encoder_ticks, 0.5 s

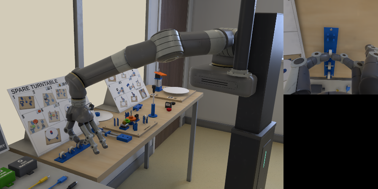R joints -85 88 -63 73 57 77 162, 463 514 830, 0 0 -100, -98 -21 0, 3, tips 0 -15 158, 30 110 168, 0 11 160, -30 110 168. Torso joints 883. Base. Camera -430 1189 1356, 61 -75 -27, -77 -64 3
1077,3045,1331,2881,2700,2922,3886,3,0,-15,158,30,110,168,0,11,160,-30,110,168,883,0,0,2048

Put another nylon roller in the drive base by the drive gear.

1071,3021,1325,2896,2679,2936,3879,0,0,-11,156,30,99,175,0,5,157,-30,97,175,883,0,0,2048
